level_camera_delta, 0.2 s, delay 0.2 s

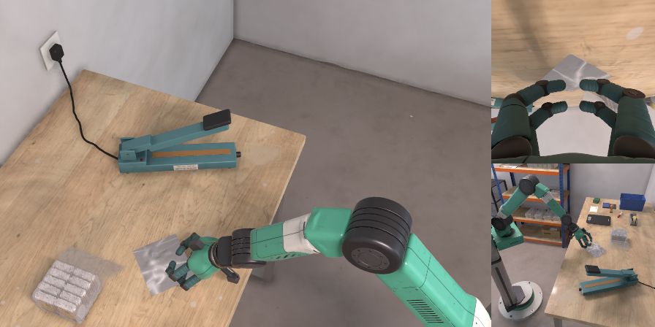R -131 1174 603, -64 73 24, -38 -3 -93, 18, tips 18 -17 131, 18 17 131, -18 17 131, -18 -17 131. Camera 1214, 2 79 61, 100 -2 0

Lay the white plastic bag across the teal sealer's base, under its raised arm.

R499529501503502501501t500500499i500501500m500501500r500499500
